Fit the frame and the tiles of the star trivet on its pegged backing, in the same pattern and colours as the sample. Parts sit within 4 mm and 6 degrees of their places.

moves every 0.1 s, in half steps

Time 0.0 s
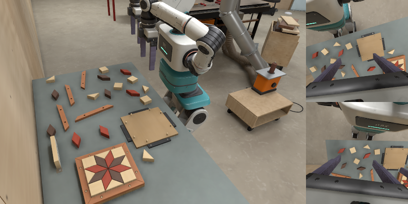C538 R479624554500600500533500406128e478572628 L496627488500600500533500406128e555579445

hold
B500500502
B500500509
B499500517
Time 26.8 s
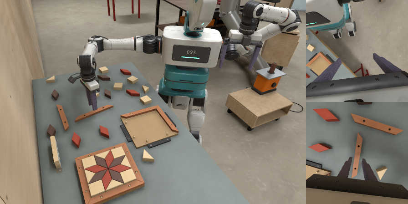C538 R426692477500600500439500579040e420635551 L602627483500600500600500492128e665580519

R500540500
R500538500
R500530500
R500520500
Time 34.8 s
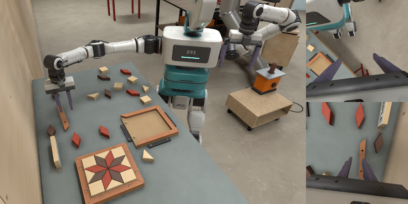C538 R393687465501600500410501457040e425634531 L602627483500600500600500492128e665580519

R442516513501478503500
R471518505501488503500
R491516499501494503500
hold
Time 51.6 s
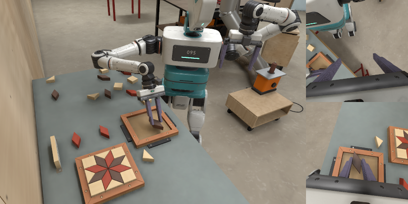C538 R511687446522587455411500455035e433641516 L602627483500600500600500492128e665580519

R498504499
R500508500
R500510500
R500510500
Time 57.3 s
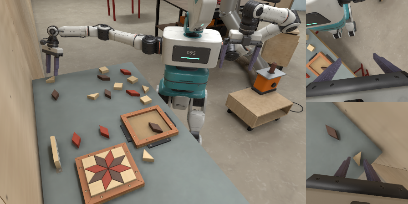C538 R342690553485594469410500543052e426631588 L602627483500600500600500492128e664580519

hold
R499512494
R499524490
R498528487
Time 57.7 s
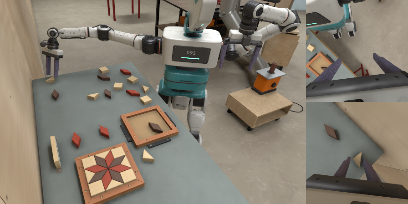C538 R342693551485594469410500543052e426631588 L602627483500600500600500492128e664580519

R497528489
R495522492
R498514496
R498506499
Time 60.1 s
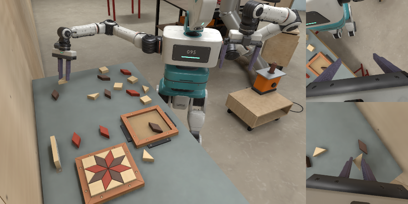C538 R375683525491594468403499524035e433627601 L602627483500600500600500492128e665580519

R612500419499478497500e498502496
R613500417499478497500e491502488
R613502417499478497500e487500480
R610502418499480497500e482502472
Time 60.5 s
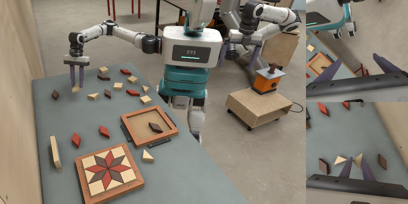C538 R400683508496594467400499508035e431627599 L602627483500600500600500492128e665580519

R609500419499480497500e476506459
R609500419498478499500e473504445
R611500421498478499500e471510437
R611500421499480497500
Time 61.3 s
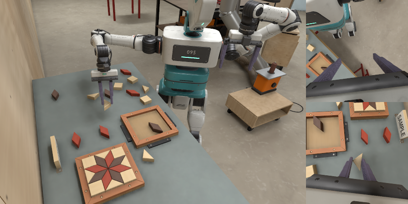C538 R449683472508594467403500477035e420632565 L602627483500600500600500492128e665580519

R608500421500480500500
R608500421498480499500
R604498423498480499500e525514381
R594500432498482499500
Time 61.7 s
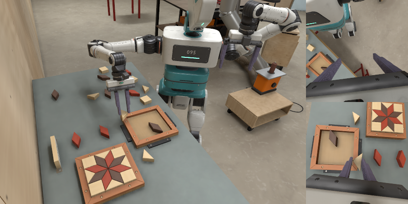C538 R473683455513594469408500462035e423637536 L602627483500600500600500492128e665580519

R573510447498486499500
R550520465498490499500
R525522483
R509518494500498500500
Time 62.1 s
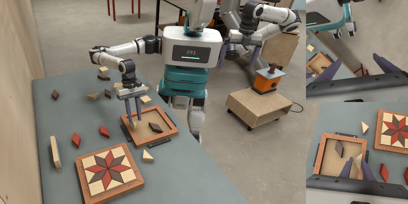C538 R485686446515594470411500455035e428639524 L602627483500600500600500492128e665580519

R503510499
hold
hold
hold
R500502500
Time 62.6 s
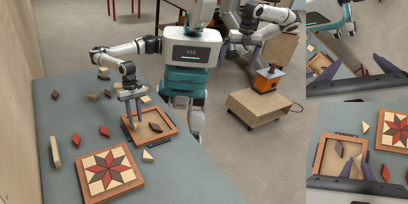C538 R485688446516594470411500454035e429640524 L602627483500600500600500492128e665580519

hold
R502506501
R501508503
R499510502
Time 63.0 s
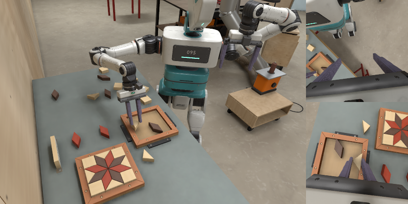C538 R485689446516594470411500454035e428640524 L602627483500600500600500492128e665580519

R500512500500502500500
R500512500
R500510500
R500510500
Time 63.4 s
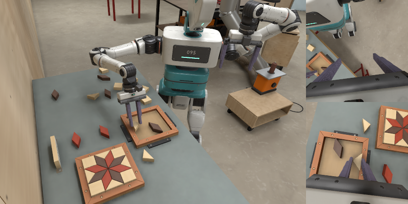C538 R485692446515594470411500455035e428641524 L602627483500600500600500492128e665580519

R500510500
R500512500
R500512500
R500510500
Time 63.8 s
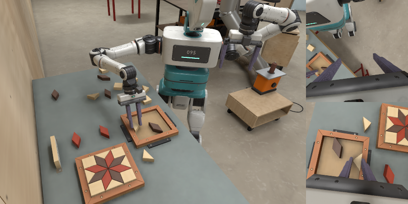C538 R486694446515594470411500455035e428642524 L602627483500600500600500492128e665580519

R500506500
R500504500500500500510
R500502500500500500506
hold
hold
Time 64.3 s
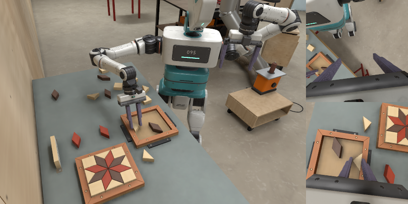C538 R486695446515594470411500455041e428642525 L602627483500600500600500492128e665580519

hold
hold
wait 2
R500486500
R497470501500498500511
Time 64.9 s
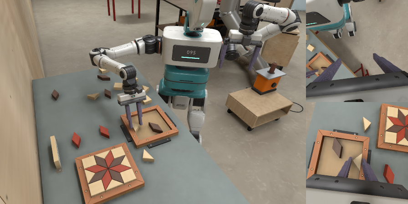C538 R485693446516594470411500455041e428642525 L602627483500600500600500492128e665580519

R490462508500492500500
R479462522503486502500
R459476543505472503500
R438492562508458505500
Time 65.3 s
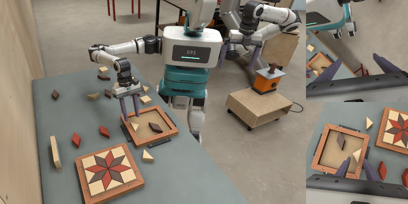C538 R478686453518595475419500441052e426639529 L602627483500600500600500492128e665580519

R420502580511448509500
R410502588510440511500
R407502593510438511500
R405502592509438512500
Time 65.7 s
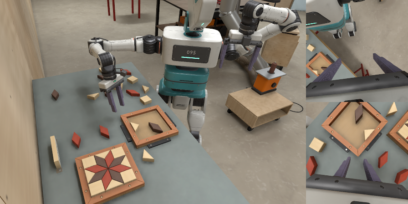C538 R458686473519598490453500412052e421636547 L602627483500600500600500492128e665580519

R403502591508436514500
R403502591505436515500
R402502590502438515500
R403500588502438515500
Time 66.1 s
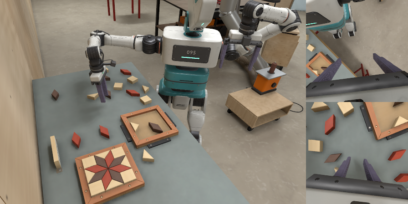C538 R437687493510599499500499400052e420632565 L602627483500600500600500492128e665580519

R408500584502440515500e511486577
R416502575500444514500e516488573
R435510556498456511500e515492559
R455516538499470509500
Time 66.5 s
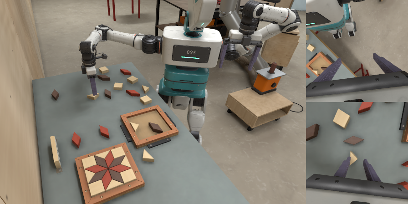C538 R420688508502600500536499407052e423629581 L602627484500600500600500492128e665580519

R476518520500484504500
R490516508
R497510501
hold
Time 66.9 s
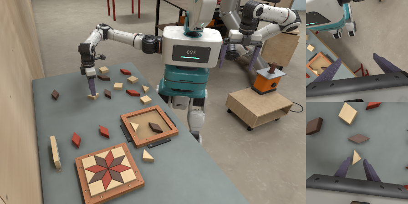C538 R418691509500600500540500409052e424628584 L602627483500600500600500492128e665580519

hold
hold
R503510499
R503522499
R500526500
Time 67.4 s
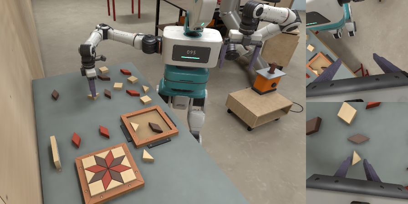C538 R418693509500600500540500408052e424628584 L602627483500600500600500492128e665580519

R500526500
R500520500
R500514500
hold
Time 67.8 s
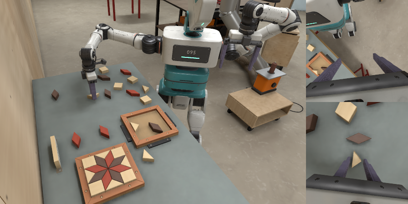C538 R418698509500600500540500408052e424628584 L602627483500600500600500492128e665580519

hold
R500500500500500500473
hold
hold
hold
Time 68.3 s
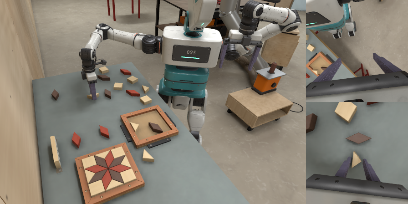C538 R418698509500600500540500408038e424628584 L602627483500600500600500492128e665580519

hold
hold
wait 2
R500484500
R501466498500502500500
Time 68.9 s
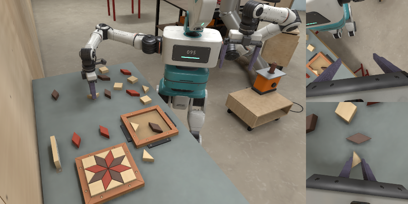C538 R418697509500600500540500408035e424628584 L602627483500600500600500492128e665580519

R507446497500504500500
R517434492500508500500
R543450480500518500500
R569474468500530500500
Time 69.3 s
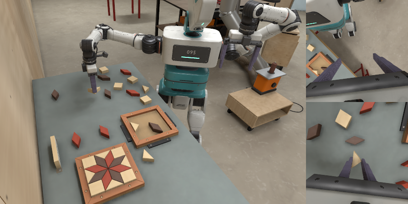C538 R423685507500600500533500406035e424628582 L602627483500600500600500492128e665580519

R595490453500542500500
R615498444501550498500
R624502441501554498500
R626500442498556499500
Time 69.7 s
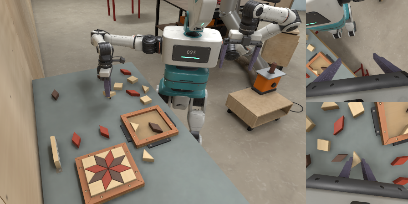C538 R447684495499600501498501400035e420632563 L602627483500600500600500492128e665580519

R624500441498558499500e503524374
R625500439499558497500e518518365
R625500439499558497500e533514363
R627500440498558499500e550508364
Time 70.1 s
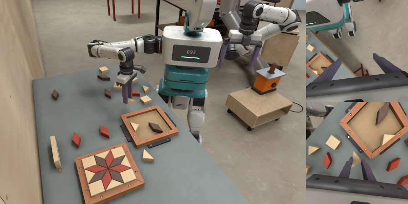C538 R475684482500600501455500411035e424637533 L602627483500600500600500492128e665580519

R627500440498556499500e560492373
R626500442498556499500e569480385
R619500445498554499500e573470402 Le503498499
R608502447497550498500e574472419
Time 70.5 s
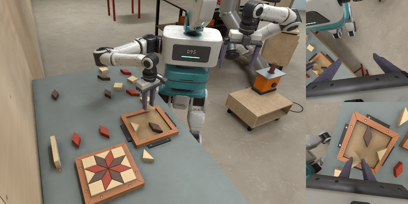C538 R503684470499600501423500437035e440633506 L602627483500600500600500492128e665579519

R585510459497538498500
R557520472499526497500
R531522484499514497500
R510520495498506499500
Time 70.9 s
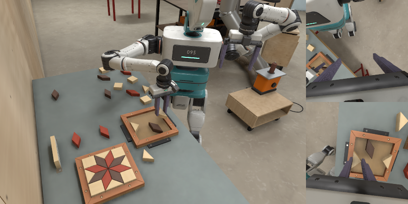C538 R516687463500600501411500455035e451632497 L602627483500600500600500492128e665580519

R501510498
hold
R500500500
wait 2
R500502500
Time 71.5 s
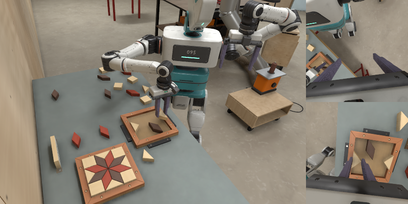C538 R517688463500600500411500455035e451633497 L602627483500600500600500492128e665580519

R500504500
R499506502
R499508502
R500510500
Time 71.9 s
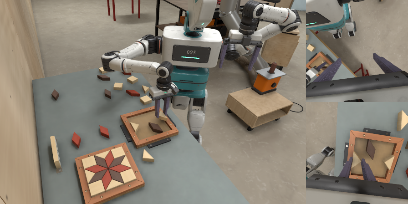C538 R517690463500600500411500455035e450634497 L602627483500600500600500492128e665580519

R500512500
R500512500
R500510500
R500510500
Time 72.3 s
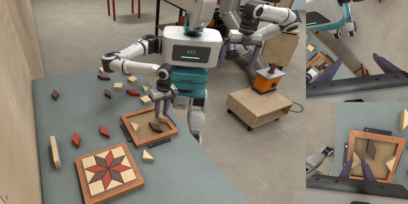C538 R517692463500600500411500455035e450635497 L602627483500600500600500492128e665580519

R500512500
R500512500
R500510500
R500508500
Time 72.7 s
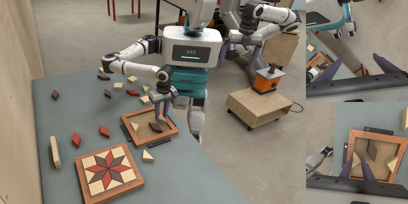C538 R517695463500600500411500455035e450636497 L602627483500600500600500492128e665580519

R500506500500498500510
R500502500500498500506
R500502500500500500500
R500502500
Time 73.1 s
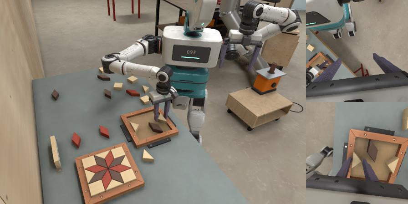C538 R517695463500600500411500455045e450636497 L602627483500600500600500492128e665580519

hold
hold
hold
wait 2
R500484500
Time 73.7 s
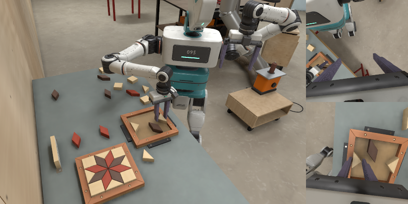C538 R517695463500600500411500455041e450636497 L602627483500600500600500492128e665580519

R497468498500500500511
R484456495500502500500
R467454489498504499500
R439468476497508498500
